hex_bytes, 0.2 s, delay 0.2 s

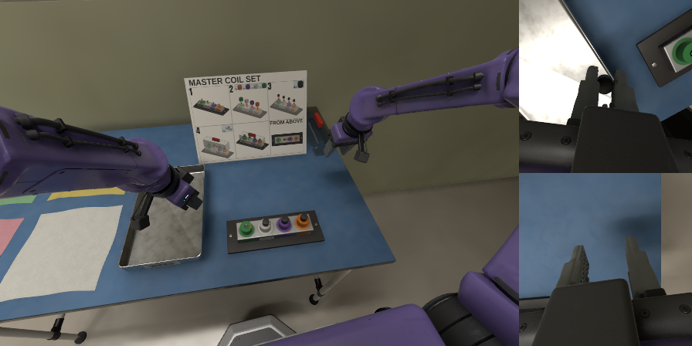R 235 461 476, -6 95 30, 98 0 19, 43. L -173 469 298, 17 95 26, 82 1 -57, 18. Base. Head -12 50. Camera 603, 0 77 64, 100 0 0

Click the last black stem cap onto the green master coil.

95286D88E7FF88B8258A389295882F800800800FFF800800800800800
